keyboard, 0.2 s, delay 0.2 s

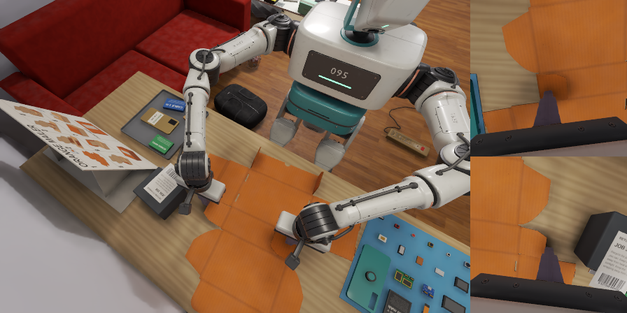R -96 710 221, -1 100 0, -90 -1 43, 0. L 165 716 100, 0 100 0, -90 0 43, 0. Base. Camera 735, 0 88 48, 100 0 0

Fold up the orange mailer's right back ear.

R> d10 r16 s5
